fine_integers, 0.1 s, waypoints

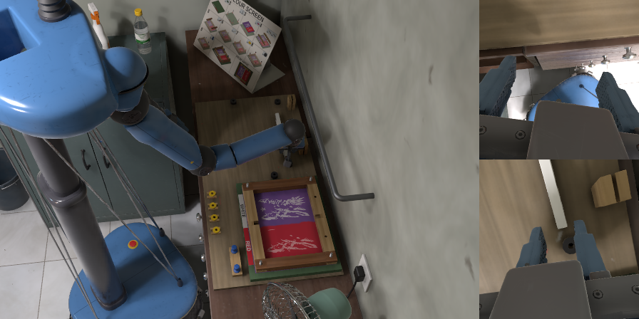R 617 -276 83, 25 34 -91, 81 -58 0, 34. L 321 -24 107, 40 -40 -82, -71 -70 -1, 94. Base. Camera -273 -1168 1547, 38 51 -77, 80 -60 0
61702,-27603,8310,-25700,-13222,-5682,3433,32075,-2424,10651,25872,-10815,8078,9400,0,0,0

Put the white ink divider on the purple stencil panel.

62241,-27113,8310,-25003,-14221,-5559,3433,31991,-2371,10589,25861,-10675,8081,9400,14,21,3
